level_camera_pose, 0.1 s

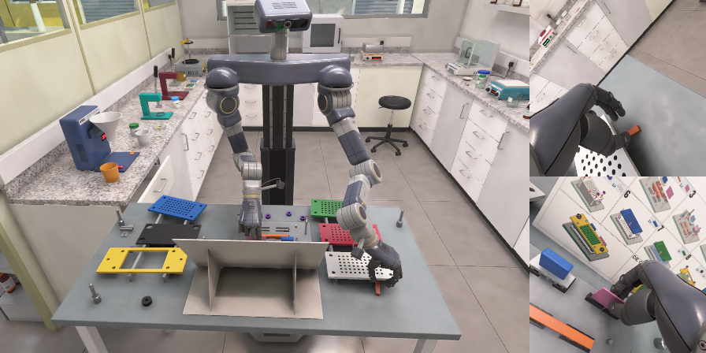R -43 786 863, -1 100 -6, 0 -6 -100, 0, tips 15 39 124, 24 53 125, 7 52 125, -10 43 56, -22 42 51. L 341 794 682, 0 100 0, -95 0 31, 26, tips 15 -27 125, 24 -67 125, 7 -67 126, -10 -40 66, -21 -39 59. Base. Camera 854, -1 52 85, 100 2 0
R489697466499600494500494400000t500500500i500500500m500500500r500500500l500500500 L585698420500600500405500531026t500500500i500500500m500500500r500500500l500500500 B500500500

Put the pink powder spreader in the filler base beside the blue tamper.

R489698466499600494500494400000t500514495i498493497m498492496 Lt500501500
